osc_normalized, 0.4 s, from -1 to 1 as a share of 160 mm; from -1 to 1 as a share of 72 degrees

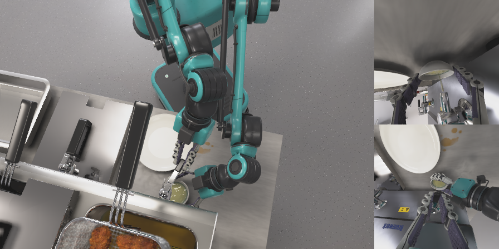R 538 -361 176, 23 -44 -87, 88 47 0, 16. L 586 -423 35, -23 -71 -67, 95 -31 -1, 83. Camera 703 -396 911, -31 12 -94, 51 86 -6

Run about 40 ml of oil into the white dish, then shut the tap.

[-0.045, -0.031, 0.001, 0.005, 0.003, 0.077, 0.81, 0.000, 0.000, 0.000, 0.000, 0.000, 0.000, -0.27]
